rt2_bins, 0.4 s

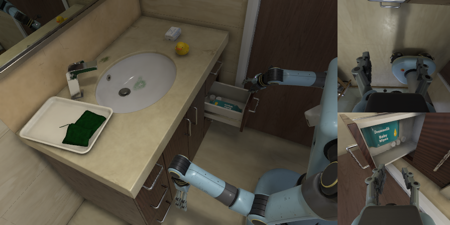R 424 -445 271, 54 -35 -77, 82 -1 58, 43. L 476 242 222, -12 0 -99, 0 -100 0, 104. Camera 281 602 1241, 36 -55 -76, -89 -46 -9

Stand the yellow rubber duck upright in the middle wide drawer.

0 169 132 161 141 149 137 48 128 128 128 128 128 128 0
